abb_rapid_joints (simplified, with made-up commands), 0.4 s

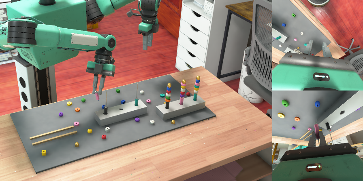R joints 118 16 -112 111 -89 97 -35, 535 -97 120, 30 -47 -83, 84 54 0, 14. L joints 132 52 -114 116 -64 88 -104, 485 249 205, 1 -1 -100, -30 95 -1, 36. Torso joints 676. Camera 1614 -985 1035, -58 60 -54, 70 71 4
T_ROB_R: MoveAbsJ [117.8,16.5,-112.5,110.5,-88.6,96.5,-35.1], v10, fine, tool0;
T_ROB_R: g_MoveTo 13.6;
T_ROB_L: MoveAbsJ [131.7,52.3,-113.6,116.3,-64.2,88.3,-104.1], v10, fine, tool0;
T_ROB_L: g_MoveTo 35.6;
Set_torso [676.1];

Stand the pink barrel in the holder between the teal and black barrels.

T_ROB_R: MoveAbsJ [117.4,4.1,-118.0,102.0,-98.4,99.1,-38.8], v200, fine, tool0;
T_ROB_R: g_MoveTo 11.1;
T_ROB_L: MoveAbsJ [131.6,53.0,-113.5,115.7,-63.4,89.4,-105.2], v20, fine, tool0;
